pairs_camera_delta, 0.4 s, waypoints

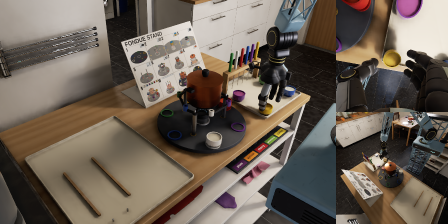R 416 -49 1222, 1 81 59, 60 -48 64, 74, tips 0 -49 176, 30 47 178, 0 48 178, -30 47 178. Camera 727, 0 -82 -57

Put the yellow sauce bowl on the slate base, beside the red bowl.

position x=+0 y=+24 z=+17 grip=+1 thumb thumb_x=+0 thumb_y=+0 thumb_z=+0 index index_x=+0 index_y=+0 index_z=+0 middle middle_x=+0 middle_y=+0 middle_z=+0 ring ring_x=+0 ring_y=+0 ring_z=+0
